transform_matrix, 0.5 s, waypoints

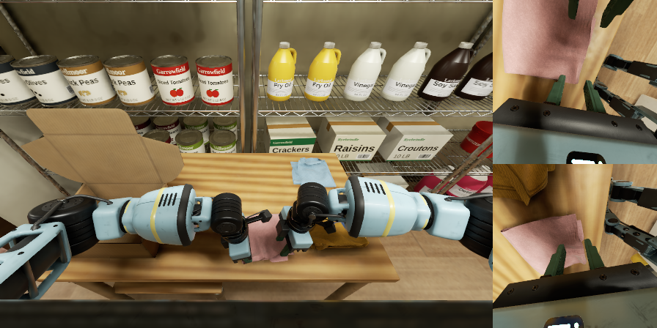R 347 -108 865, -8 22 -97, -99 -14 5, 36. L 330 -1 861, -2 -22 -98, -99 -13 5, 36. Base. Head 0 44. Camera 105 0 1439, 72 0 -69, 0 -100 0
right matrix: 0.122 -0.990 -0.077 0.347 -0.967 -0.136 0.217 -0.108 -0.225 0.048 -0.973 0.865; gripper: 0.036
left matrix: 0.137 -0.990 -0.016 0.330 -0.968 -0.131 -0.216 -0.001 0.212 0.045 -0.976 0.861; gripper: 0.036
base: 0.000 0.000 0.000
head: 0.001 0.768

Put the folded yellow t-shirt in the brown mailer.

right matrix: 0.140 -0.990 0.004 0.362 -0.964 -0.135 0.229 -0.108 -0.227 -0.035 -0.973 0.914
left matrix: 0.120 -0.991 0.063 0.345 -0.971 -0.131 -0.202 -0.001 0.208 -0.036 -0.977 0.910; gripper: 0.039
